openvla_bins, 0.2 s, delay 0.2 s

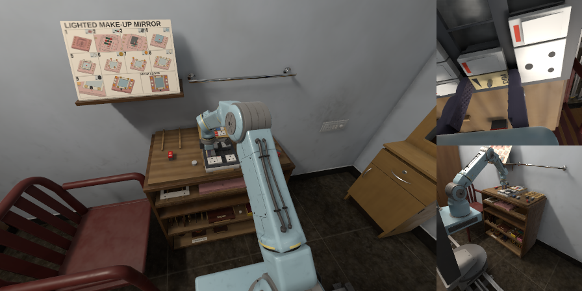R -47 47 862, 0 78 63, 20 62 -76, 45. Base. Head -11 40. Camera 1437, 0 -77 -64

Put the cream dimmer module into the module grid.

112 123 123 127 128 127 208 128 128 128 128 128
